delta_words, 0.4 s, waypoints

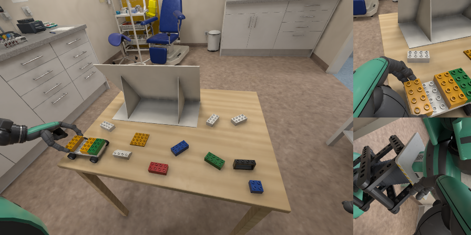R 212 250 27, -43 88 21, -44 0 -90, 76, tips 15 1 124, 24 92 125, 6 92 125, -10 40 66, -21 39 60. L -437 438 367, 56 82 -10, -19 1 -98, 58, tips 16 -10 124, 23 -82 125, 6 -82 125, -10 -43 56, -22 -42 51. Base. Head 20 32. Camera 490, -5 68 74, 100 7 0

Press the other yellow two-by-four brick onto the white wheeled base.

R right 0 open 1t500500500i500500500m500501500r500500500l500500499 L left 1 down 8 tipaway 0 close 15t500468494i499516498m500515497r500501500l501501501 B500500500 E499500
